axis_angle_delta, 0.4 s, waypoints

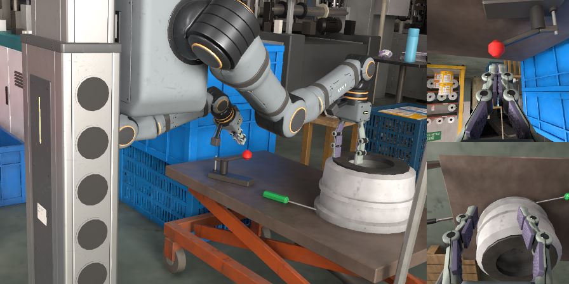R 614 -87 229, 0 0 -100, 0 100 0, 60. L 621 349 167, 71 26 -66, -34 94 0, 0. Camera -508 -944 594, 60 76 -25, 79 -61 6

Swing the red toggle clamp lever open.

right position: 0.0 0.0 0.0
left position: 3.7 0.9 -2.6; rotation: 0.21 -0.65 -0.73 8.7
